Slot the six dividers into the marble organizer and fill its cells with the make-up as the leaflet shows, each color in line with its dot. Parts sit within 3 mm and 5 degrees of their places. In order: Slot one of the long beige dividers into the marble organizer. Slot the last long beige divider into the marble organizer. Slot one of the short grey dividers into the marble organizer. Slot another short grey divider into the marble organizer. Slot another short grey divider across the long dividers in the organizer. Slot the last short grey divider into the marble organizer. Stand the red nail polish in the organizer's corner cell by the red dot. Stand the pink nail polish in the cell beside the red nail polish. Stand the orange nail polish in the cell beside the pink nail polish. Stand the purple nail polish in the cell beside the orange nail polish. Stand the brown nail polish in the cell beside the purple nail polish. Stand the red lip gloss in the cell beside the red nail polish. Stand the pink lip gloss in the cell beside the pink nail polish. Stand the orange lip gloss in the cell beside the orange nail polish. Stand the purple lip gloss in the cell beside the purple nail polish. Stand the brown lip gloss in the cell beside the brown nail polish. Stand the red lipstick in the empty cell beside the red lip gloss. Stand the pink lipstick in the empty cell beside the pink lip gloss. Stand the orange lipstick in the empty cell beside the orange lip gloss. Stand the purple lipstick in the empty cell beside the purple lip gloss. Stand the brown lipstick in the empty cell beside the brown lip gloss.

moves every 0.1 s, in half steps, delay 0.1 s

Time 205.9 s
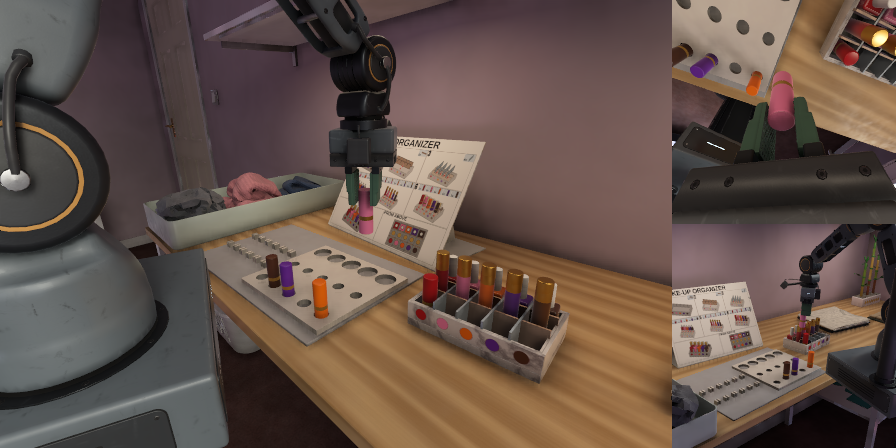C519 R513539381499600500597501476023e459437339

R596498449500478497500
R590502452498478499500
R582506456500480500500
R567512464500484500500
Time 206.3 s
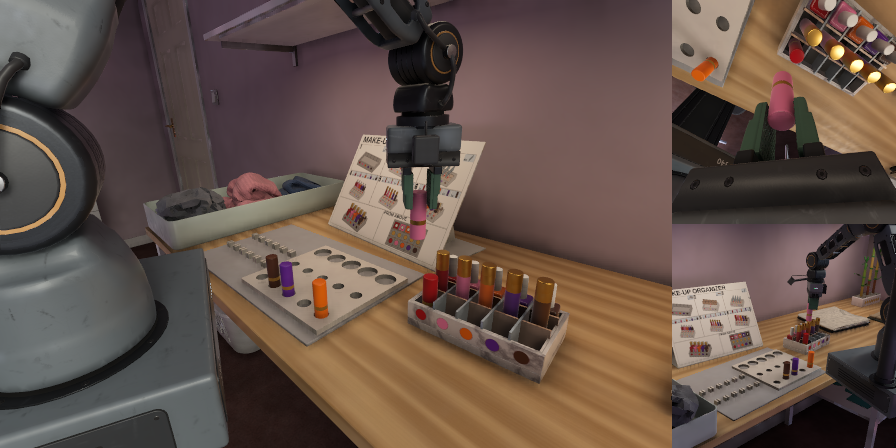C519 R532539371500600500600500492023e468441337

R553516473500488497500
R535520482498492499500
R522522489
R509520495
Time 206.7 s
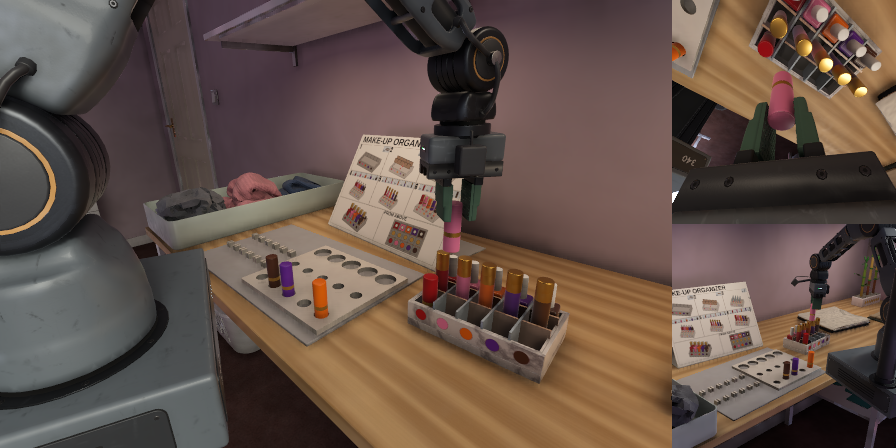C519 R542542365500600499600500500023e476445337

R501514498
R500506500
hold
hold
